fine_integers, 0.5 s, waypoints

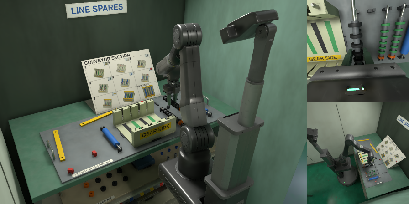R 482 -143 128, 0 -1 -100, 8 -100 1, 31. Base. Camera -639 606 873, 76 -42 -49, -48 -88 1
48174,-14279,12825,31322,1289,35,3092,0,0,0

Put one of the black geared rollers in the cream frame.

47116,-709,14803,31366,1299,15,17,3,-2,-1
